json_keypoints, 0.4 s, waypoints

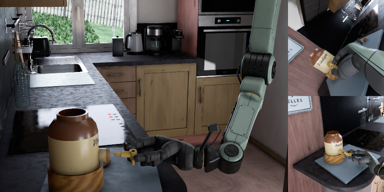R 508 395 95, 80 61 1, 61 -80 0, 12, tips 19 39 148, 31 71 149, 7 70 149, -13 51 67. Camera 440 1354 514, 5 -97 -26, -100 -5 0
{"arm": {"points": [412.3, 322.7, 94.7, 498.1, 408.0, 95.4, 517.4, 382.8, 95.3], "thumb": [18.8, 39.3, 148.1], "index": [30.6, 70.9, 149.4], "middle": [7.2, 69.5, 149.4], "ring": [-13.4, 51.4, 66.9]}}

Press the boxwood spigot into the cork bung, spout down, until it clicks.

{"arm": {"points": [422.4, 316.1, 90.8, 507.4, 401.3, 96.0, 520.3, 386.1, 94.6], "thumb": [23.3, 70.0, 136.1], "index": [28.0, 55.4, 143.5], "middle": [6.8, 56.3, 143.2], "ring": [-13.4, 51.4, 66.8]}}
